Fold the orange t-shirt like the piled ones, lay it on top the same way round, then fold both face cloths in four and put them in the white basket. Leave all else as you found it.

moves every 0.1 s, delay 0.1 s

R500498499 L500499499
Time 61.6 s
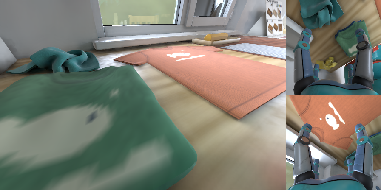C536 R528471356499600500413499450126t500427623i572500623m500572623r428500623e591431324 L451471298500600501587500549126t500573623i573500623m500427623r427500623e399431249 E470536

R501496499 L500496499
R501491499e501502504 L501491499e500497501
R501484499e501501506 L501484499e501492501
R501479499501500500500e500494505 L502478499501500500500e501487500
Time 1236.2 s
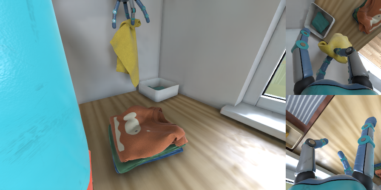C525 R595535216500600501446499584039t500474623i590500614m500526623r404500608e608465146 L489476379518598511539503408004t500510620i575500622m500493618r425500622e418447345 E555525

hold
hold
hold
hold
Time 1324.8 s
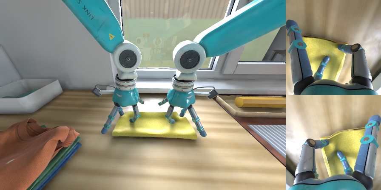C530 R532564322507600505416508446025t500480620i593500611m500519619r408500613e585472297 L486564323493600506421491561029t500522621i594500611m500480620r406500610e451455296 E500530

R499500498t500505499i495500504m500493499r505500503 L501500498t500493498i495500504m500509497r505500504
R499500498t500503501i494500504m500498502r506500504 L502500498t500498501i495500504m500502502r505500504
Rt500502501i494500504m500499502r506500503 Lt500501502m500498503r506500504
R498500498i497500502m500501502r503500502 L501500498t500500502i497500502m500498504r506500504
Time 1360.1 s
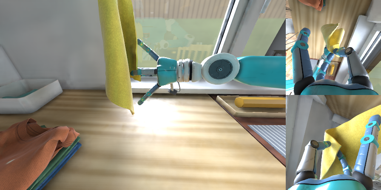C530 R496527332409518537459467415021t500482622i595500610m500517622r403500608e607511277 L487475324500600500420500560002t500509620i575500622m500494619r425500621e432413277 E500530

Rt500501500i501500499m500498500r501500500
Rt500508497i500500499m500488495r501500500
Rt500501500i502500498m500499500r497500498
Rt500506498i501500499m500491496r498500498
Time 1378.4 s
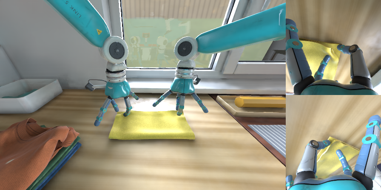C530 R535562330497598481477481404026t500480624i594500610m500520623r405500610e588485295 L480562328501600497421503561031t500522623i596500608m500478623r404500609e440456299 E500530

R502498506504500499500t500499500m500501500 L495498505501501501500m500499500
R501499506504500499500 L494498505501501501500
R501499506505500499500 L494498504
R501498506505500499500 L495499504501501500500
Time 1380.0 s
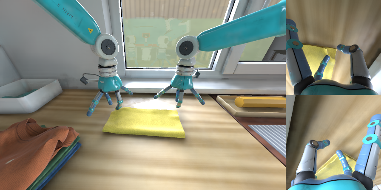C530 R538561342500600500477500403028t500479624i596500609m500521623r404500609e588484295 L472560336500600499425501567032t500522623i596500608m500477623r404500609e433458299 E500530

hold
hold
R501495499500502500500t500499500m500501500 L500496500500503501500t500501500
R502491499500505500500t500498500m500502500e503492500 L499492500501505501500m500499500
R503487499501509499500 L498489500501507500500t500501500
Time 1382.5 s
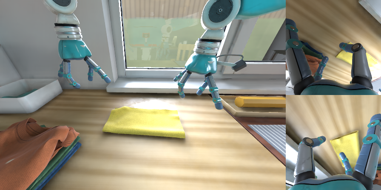C530 R542542327494600500405495471054t500466624i596500609m500534624r404500609e604469290 L450533334500600500530500595045t500529623i596500608m500471623r404500609e406442291 E500530

R500498492499505501500 L493495497500507500500
R500499495500503500500 L496497498500504500500
hold
hold
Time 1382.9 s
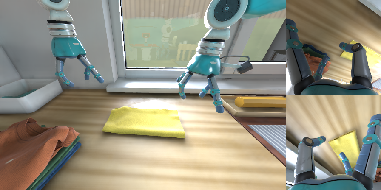C530 R542542324494600500403494478055t500465624i596500609m500534624r404500609e606469290 L447532333500600501538499592045t500529623i596500608m500471623r404500609e402441290 E500530

hold
hold
hold
R499498499
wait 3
R499499498500501501500 L503500499500502500500
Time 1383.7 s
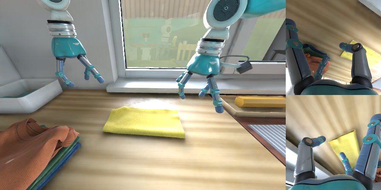C530 R542542324494600500403494478055t500465624i596500609m500534624r404500609e606469290 L447532333500600501538499593045t500529623i596500608m500471623r404500609e402441290 E500530

R497500497500502501500m500501500 L507501499500504500500t500498499m500502499
R496501497500503501500 L511502499500506500500t500495499i499500501m500507498r501500501
R494502496500503500500t500499500 L515503499500507500500t500496500i500500501m500504500r499500500
R493503495499504500500 L518505499500508500500t500497499m500505499
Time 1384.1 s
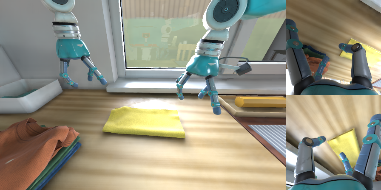C530 R540543324493600500402493481055t500465624i596500609m500535624r404500609e605469290 L451533333500600500544500590039t500526623i596500608m500475622r404500609e404442291 E500530

R493505495499505501500m500501500 L519506499500510500500t500492497i495500504m500512496r504500503
R493507495500506502500e496502502 L519507499500511500500t500499500i499500500m500501500r501500500
R493508495500506501500t500499500e496503502 L519509499500511500500t500496499i500500499m500506498r500500499
R492508496500506501500 L519509499500511500500t500501502i505500496m500498503r496500496
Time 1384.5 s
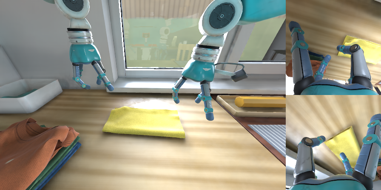C530 R537546322491600500401491489057t500465624i596500609m500535624r404500609e604471291 L459536333500600500557500582028t500522622i591500613m500481621r408500612e410445294 E500530

R493509496499505501500m500501500 L518509500500511500500t500498501m500501502
R494509496499505501500 L518510499500510500500t500498501m500501502
R494510496500506501500 L517511499500510499500t500496500m500504500
R494511497500505501500 L516511499500509499500t500496500m500504500
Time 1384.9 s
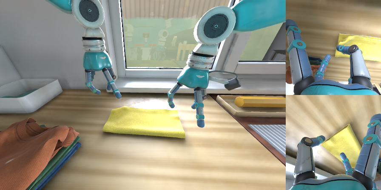C530 R534550320490599500401490497058t500464624i596500609m500536624r404500609e602474291 L467541333500600499569500572025t500519623i595500609m500482623r408500612e416450296 E500530

R494512497500505501500 L515512499501508500500t500496500m500505500
R494515497500505500500 L515513498501507500500t500496500
R495516497500504500500 L514514498500506500500t500496501m500505500
R496515498500503500500 L512513499500505500500t500496501m500503500
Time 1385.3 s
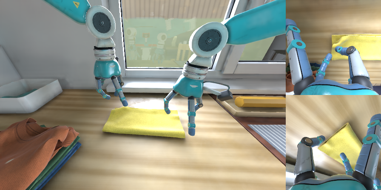C530 R531557319489599500401489505059t500464624i596500609m500536624r404500609e600478292 L473547333500600500577500564015t500514623i596500609m500487623r408500612e422455298 E500530

R497513498500503500500 L510511499500504500500t500497498m500506497
R498511498500503500500 L507509499500503500500t500491495i498500502m500514493r498500498
R498507499 L505506499501502500500t500496498i500500499m500505498r496500496
R499503499 L503503499t500493497i498500501m500509495r498500498
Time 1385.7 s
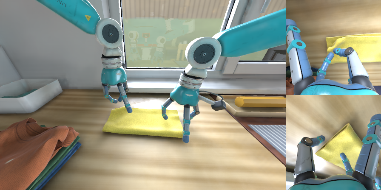C530 R530563319489599501401489509059t500464624i596500609m500536624r404500609e598482292 L477552332500600500581500559000t500508620i595500610m500496620r408500613e426460300 E500530

R500500499 Lt500494497i495500504m500508495r502500501
Lt500490494i495500504m500514490r503500502
Lt500496498i493500505m500506497r506500504
R500499499 Lt500502502m500497502
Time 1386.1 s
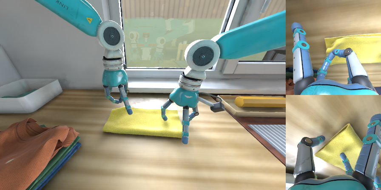C530 R530563319489599501401489509059t500464624i596500609m500536624r404500609e597483293 L478553332500600500581500559000t500506620i588500616m500497619r414500617e427460300 E500530

R500503499501501500500 Lt500502501i500500499r498500499
R500506499 Lt500504502i513500490m500493503r485500489
R500505499
Lt500501501m500497502r490500492
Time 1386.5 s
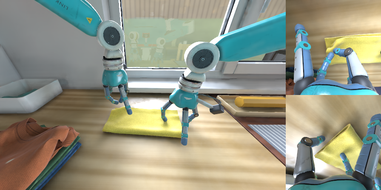C530 R530565319489599502401489510059t500464623i596500609m500536624r404500609e597484293 L478553332500600500581500559004t500509622i588500615m500492622r411500615e427460300 E500530

Rt500499500m500501499 Lm500499501r494500495
R499502499 Lr497500497
R500501499
R500501499
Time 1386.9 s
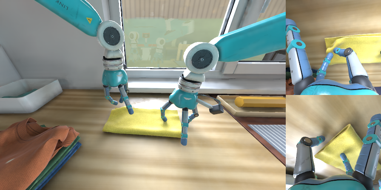C530 R530565319490599502401490510059t500464623i596500609m500536623r404500609e597484293 L478553332500600500581500559006t500510623i596500609m500490623r405500609e427460300 E500530

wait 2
R499501499t500505499i499500501m500493499r501500501
R498501499500500502500t500511497i496500504m500484496r504500504
R497501500t500518495i495500504m500476492r505500504
R498500500t500516495i494500505m500478492r506500505
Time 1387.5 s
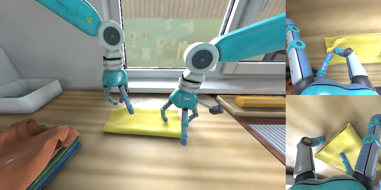C530 R530565319489599502401489510049t500468622i595500610m500531622r405500610e597484293 L478553332500600500581500559006t500509623i596500609m500490623r404500608e427460300 E500530

R498499499500500501500t500514496i494500505m500482493r507500505
R498500499t500507499m500492498r503500502
R497501499500500501500t500500502i500500499m500501502r499500499
R498500499500500502500t500492504i504500496m500510506r493500495
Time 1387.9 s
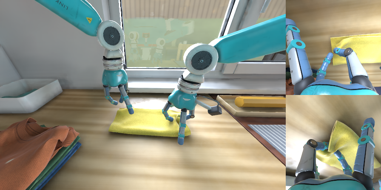C530 R529565319488599501401488510011t500485617i588500616m500511615r415500617e597485293 L478553332500600500581500559006t500509623i596500609m500490623r404500608e427460300 E500530

R498500499t500488505i507500495m500516508r488500490
R498500500t500491504i509500493m500514507
R498501500500500501500t500493503m500512505r493500494
R499502499t500478504m500505502
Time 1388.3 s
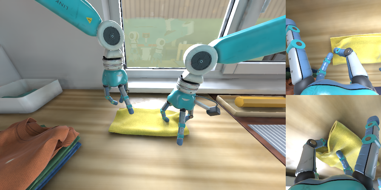C530 R527565319486599502402486510029t500479621i593500611m500521621r408500613e597485293 L478553332500600500581500559006t500509623i596500609m500490623r404500608e427460300 E500530

R499502499500500501500t500474502m500501501
R499503499500500501500t500484502m500497500
R500504499500500502500t500498501
R501503499t500509502m500496500
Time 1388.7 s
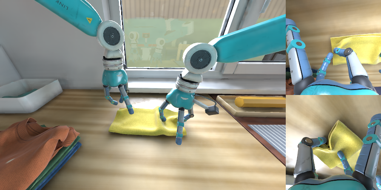C530 R526565320484599502402484510043t500468621i596500608m500524623r406500610e597485293 L478553332500600500581500559006t500509623i596500609m500490623r404500608e427460300 E500530

R500503499500500503500
R497502499t500509501m500496500
R497502499500500503500t500502499i499500500m500492497
R497501499500500504500t500508496i496500503m500481491r501500501
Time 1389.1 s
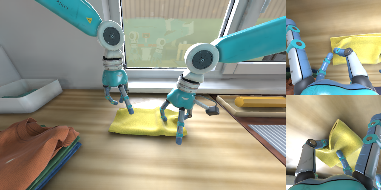C530 R526565320482598502402482510029t500477623i596500608m500520623r405500610e598485292 L478553332500600500581500559006t500509623i596500609m500490623r404500608e427460300 E500530

R498501499500500504500t500515492i495500504m500473484r503500503
R498501499500500503500t500515492i495500504m500476485r506500505
R498500499501500503500t500511495i495500504m500485491r507500505
R498500499501500504500i495500504r506500504
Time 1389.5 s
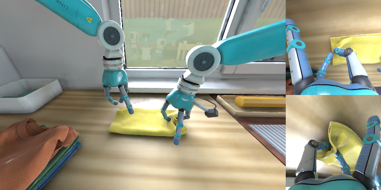C530 R525565320477597502403477510005t500485619i592500612m500504616r408500612e599487291 L478553332500600500581500559006t500509623i596500609m500490623r404500608e427460300 E500530

Rt500511495i494500504m500486492r504500503
R499501499500500501500t500512494i494500504m500485491r506500504
Rt500513493i494500503m500484490r505500503
R499502499t500514493i494500503r502500501
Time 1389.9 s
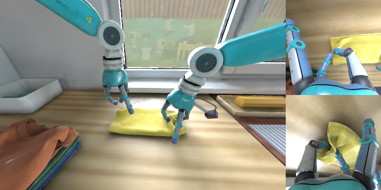C530 R524565320474596503404474509005t500485620i585500617m500503617r415500617e600488291 L478553332500600500581500559006t500509623i596500609m500490623r404500608e427460300 E500530

Ri494500503m500484489r501500501
R499502499t500514493r502500501
R499501499i496500502r502500501
Ri496500502r500500499
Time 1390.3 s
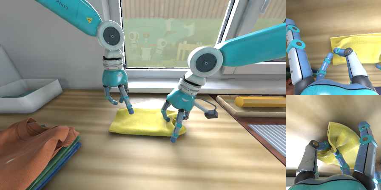C530 R524565320474596503404474509004t500485620i578500620m500503618r419500620e600488291 L478553332500600500581500559006t500509623i596500609m500490623r404500608e427460300 E500530

Rt500514492m500483488r501500500
Rr502500501
Rr505500502
hold
hold
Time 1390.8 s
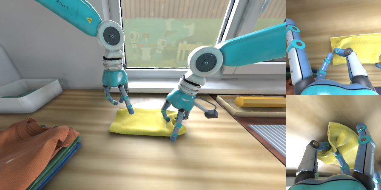C530 R524565320474596503404474509004t500485620i575500622m500503618r421500621e600488291 L478553332500600500581500559006t500509623i596500609m500490623r404500608e427460300 E500530

hold
hold
R499502499
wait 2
L500500500
L500501501
L501503503499499500500
L501505504
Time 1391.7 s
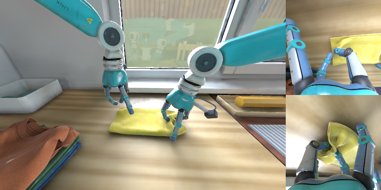C530 R524565320474596503404474509004t500485620i575500622m500503618r424500622e600488291 L478554333500600500581500559006t500509623i596500609m500490623r404500608e427461300 E500530

L502506504500499500500
L502506504m500501499
L501507504500498500500m500501500
L500508504
